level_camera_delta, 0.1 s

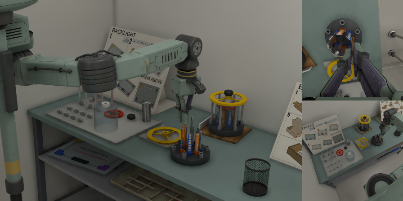R 122 672 1524, 0 100 0, -82 0 -57, 3. Camera 827, 1 37 93, 100 -2 0

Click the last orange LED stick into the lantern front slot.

R500525500500500500497
